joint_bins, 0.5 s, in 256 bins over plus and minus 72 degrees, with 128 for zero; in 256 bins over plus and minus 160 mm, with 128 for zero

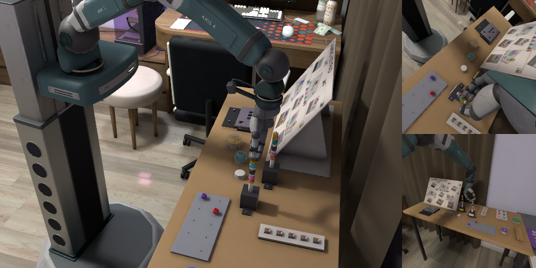R joints 8 48 70 61 -104, 653 -118 169, 7 -60 -80, -9 79 -60, 17, tips 15 31 124, 24 62 125, 6 63 125. Torso joints 708. Camera 866 -936 828, -33 74 -58, 91 41 1

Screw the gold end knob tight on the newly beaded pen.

131 118 147 120 26 45 128 128 128 128 128 128 128 128 128 128
